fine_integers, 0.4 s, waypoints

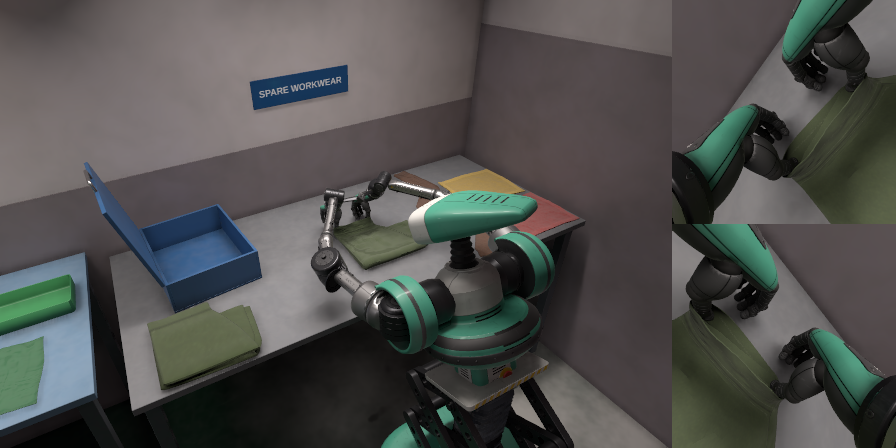R 771 -55 33, -1 -3 -100, 96 28 -2, 36, tips 15 21 125, 21 72 126, 4 72 126, -12 73 122, -27 75 109. L 770 69 30, -1 4 -100, -94 34 2, 38, tips 15 -19 125, 21 -72 125, 4 -73 125, -12 -73 122, -28 -75 110. Base. Camera -554 701 1003, 75 -36 -55, -46 -89 -4
77135,-5530,3297,18767,25058,-521,3635,1546,2108,12468,2072,7245,12551,369,7241,12564,-1243,7290,12184,-2736,7502,10942,77029,6875,3042,-17945,25555,621,3818,1505,-1933,12462,2081,-7236,12514,383,-7265,12529,-1225,-7257,12176,-2776,-7457,10956,0,0,0

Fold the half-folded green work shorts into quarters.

77330,-6123,5144,19080,24523,7,3673,1525,2157,12462,2077,7261,12573,378,7174,12532,-1239,7224,12180,-2729,7447,10940,77299,7117,4821,-17946,25487,510,3488,1409,-2310,12423,2084,-7259,12527,390,-7253,12537,-1222,-7200,12172,-2757,-7412,10954,30,17,1
